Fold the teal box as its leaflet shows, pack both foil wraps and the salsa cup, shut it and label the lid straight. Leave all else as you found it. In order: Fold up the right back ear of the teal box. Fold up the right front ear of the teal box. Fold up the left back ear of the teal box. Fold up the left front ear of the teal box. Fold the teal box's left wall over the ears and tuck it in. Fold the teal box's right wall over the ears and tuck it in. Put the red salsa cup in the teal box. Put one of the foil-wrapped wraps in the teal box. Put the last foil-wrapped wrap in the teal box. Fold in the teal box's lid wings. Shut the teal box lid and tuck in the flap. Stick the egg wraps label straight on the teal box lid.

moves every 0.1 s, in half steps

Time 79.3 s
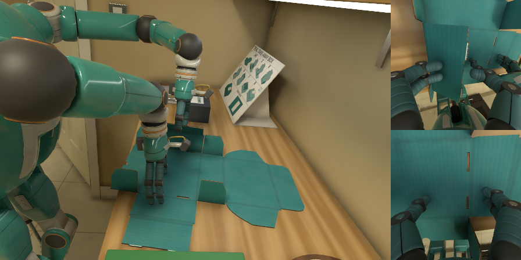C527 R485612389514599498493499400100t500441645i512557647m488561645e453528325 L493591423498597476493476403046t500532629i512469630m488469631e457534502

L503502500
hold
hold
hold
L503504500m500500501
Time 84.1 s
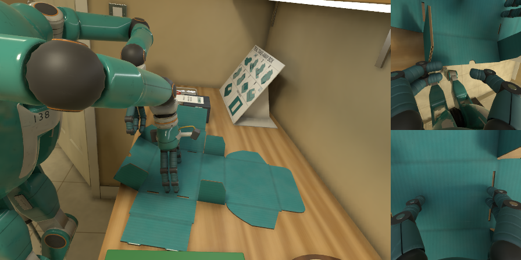C527 R494612402522597496492497400118t500431645i512566647m488566646e457530338 L461601429509592461493462408046t500532629i512471629m488469630e444540525

Rt500503501 L548480498501506517500
L549486497499506518500i500497502
Rt500504501 L551492498499506518500
L551500498499506518500i500496503
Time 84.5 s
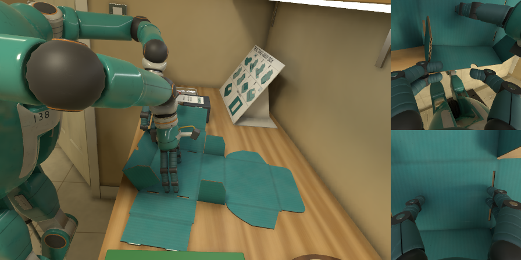C527 R494612402522597496491497400118t500431645i512566647m488566646e457530338 L470596428496592462495462408045t500532629i512471629m488469630e447538521

Rt500504502 L551506498499506518500
Rt500505502 L551512498499506518500i500495503e520510467
L548516498499506518500i500494503
L535518500499504516500
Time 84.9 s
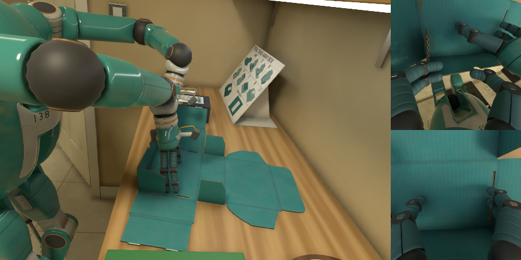C527 R494612402522597496492498400118t500431645i512566647m488567646e457530338 L480597427483591463497462408046t500532629i512470631m488469630e451539514

Rt500506502 L516514501i500494503
Lm500499501
Rm500499501 Li500495502
Rt500506502 Lm500499502
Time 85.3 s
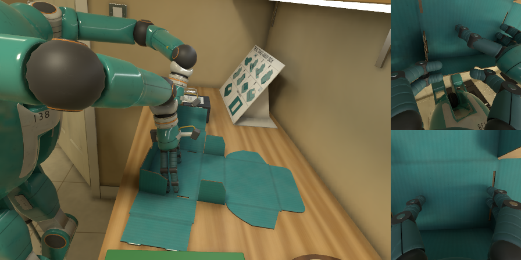C527 R494612402522598496492498400118t500432645i512566647m488567646e457530338 L481597427481591463497462408046t500532629i512469631m488470630e452540512

Rt500507502 L501504501497500500500
L503482503494500492500i500496501m500498502
Rm500499500 L513460507489500482500
L530454512489498476500i500499500m500500499
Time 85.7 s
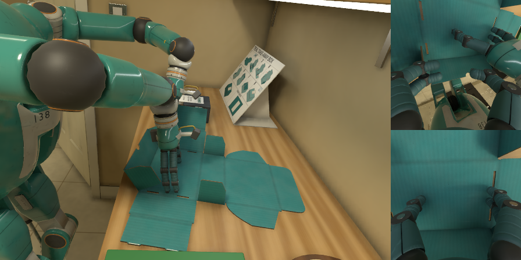C527 R494611402522598496492498400117t500432645i512566647m488567647e457530338 L483591428490591459494458409049t500532629i512465632m488468632e451538515

Rt500507502 L549464515492496473500i500502499
L563474514492496471500i500503498
L574482511493494472500
Rt500507502 L585492502496494478500i500502499
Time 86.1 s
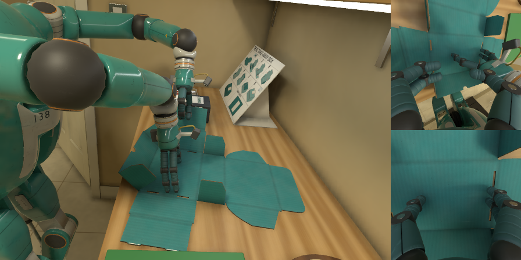C527 R494611402522597496492498400116t500432645i512566647m488566647e457530339 L498586431510588454488456411047t500532629i512468631m488469630e448535519

L593500493498496482500
Rt500507502 L594510486501496484500i500501500
L594514483504496487500
L591520481504496490500
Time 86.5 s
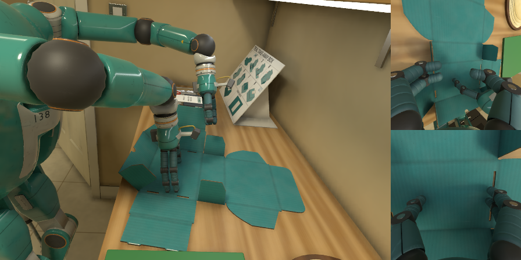C527 R494611402522597496492498400116t500432645i512566647m488566647e457530339 L519587428520587456486458410047t500532629i512469631m488469630e454537509

L591526478502496491500
L588530478504498493500
Rt500508502 L576536480505498494500
L548548487504498496500
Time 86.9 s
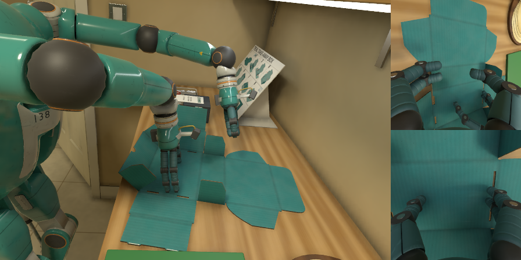C527 R494611402522598496492498400116t500433645i512566647m488566647e457530339 L536594423525587458485461409047t500532629i512469631m488469630e460541492

L521558495501498496500
L508564500
L504558501
L500534500
